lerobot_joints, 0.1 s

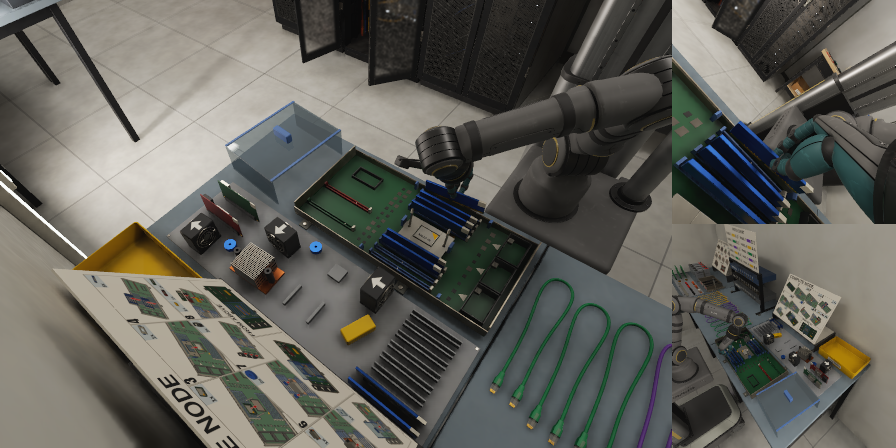R joints -39 26 -79 104 5 103 132, 291 -150 65, 1 12 -99, -100 2 0, 1, tips 13 33 104, 17 45 105, 3 47 105. Torso joints 368. Base. Camera 824 6 684, -42 -40 -81, -63 77 -5
{"j1.pos": -39.0, "j2.pos": 26.4, "j3.pos": -78.7, "j4.pos": 103.6, "j5.pos": 5.3, "j6.pos": 103.3, "j7.pos": 132.5, "grip.pos": 1, "thumb_x.pos": 12.5, "thumb_y.pos": 32.7, "thumb_z.pos": 104.3, "index_x.pos": 17.4, "index_y.pos": 45.5, "index_z.pos": 105.0, "middle_x.pos": 3.5, "middle_y.pos": 46.8, "middle_z.pos": 104.8, "t1.pos": 367.7, "forward.pos": 0.0, "left.pos": 0.0, "turn_left.pos": 0.0}

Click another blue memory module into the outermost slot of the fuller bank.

{"j1.pos": -38.5, "j2.pos": 26.8, "j3.pos": -78.3, "j4.pos": 103.5, "j5.pos": 5.5, "j6.pos": 103.2, "j7.pos": 132.5, "grip.pos": 0, "thumb_x.pos": 13.5, "thumb_y.pos": 40.5, "thumb_z.pos": 101.5, "index_x.pos": 17.0, "index_y.pos": 39.7, "index_z.pos": 102.7, "middle_x.pos": 3.6, "middle_y.pos": 45.6, "middle_z.pos": 104.7, "t1.pos": 367.7, "forward.pos": 0.0, "left.pos": 0.1, "turn_left.pos": 0.0}
